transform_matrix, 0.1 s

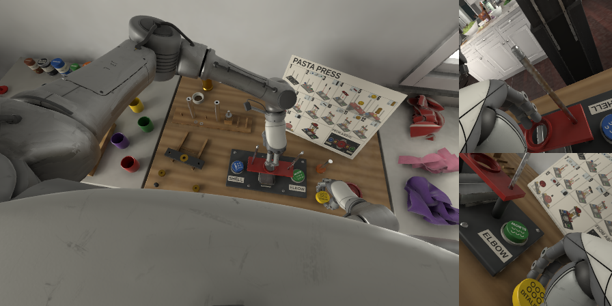R 312 -331 836, 0 0 -100, 97 26 0, 41, tips 14 22 134, 26 78 135, 6 79 135, -11 44 64. L 423 -87 929, 0 0 -100, 95 31 0, 60, tips 12 -13 134, 26 -90 135, 7 -89 136, -11 -43 71. Base. Head 9 66. Camera 113 7 1582, 40 6 -91, 15 -99 0
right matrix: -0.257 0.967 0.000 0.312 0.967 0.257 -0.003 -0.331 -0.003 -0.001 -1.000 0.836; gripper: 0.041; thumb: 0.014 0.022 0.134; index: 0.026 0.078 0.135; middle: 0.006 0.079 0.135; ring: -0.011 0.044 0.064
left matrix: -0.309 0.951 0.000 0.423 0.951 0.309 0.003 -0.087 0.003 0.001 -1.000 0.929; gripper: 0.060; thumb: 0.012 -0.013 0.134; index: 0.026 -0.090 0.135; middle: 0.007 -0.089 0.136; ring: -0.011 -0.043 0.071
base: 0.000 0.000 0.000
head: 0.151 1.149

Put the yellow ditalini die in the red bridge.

right matrix: -0.257 0.966 -0.001 0.329 0.966 0.257 -0.004 -0.316 -0.004 -0.002 -1.000 0.871; gripper: 0.026; thumb: 0.015 0.042 0.129; index: 0.025 0.067 0.133; middle: 0.006 0.069 0.132; ring: -0.011 0.045 0.061
left matrix: -0.462 0.887 0.001 0.442 0.887 0.462 -0.004 -0.075 -0.004 -0.001 -1.000 0.938; gripper: 0.061; thumb: 0.013 -0.012 0.134; index: 0.026 -0.089 0.135; middle: 0.007 -0.090 0.136; ring: -0.011 -0.043 0.072
